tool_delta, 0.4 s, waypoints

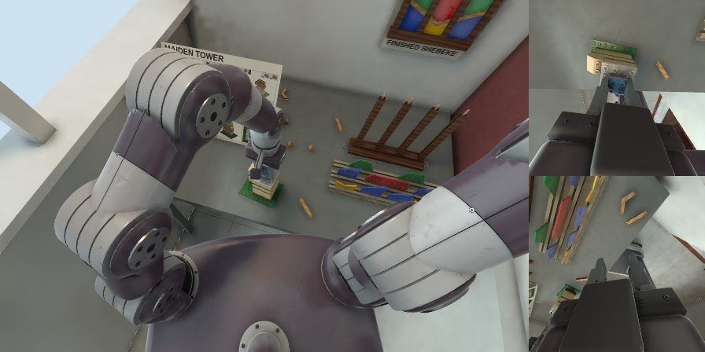R 415 560 195, 1 100 1, 47 1 -88, 43. L 4 634 360, 0 100 0, 90 0 -44, 31. Base. Camera 784, 0 88 47, 100 0 0

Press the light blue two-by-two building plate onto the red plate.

R501499500500500500500 L500500501500499500469 B500500500
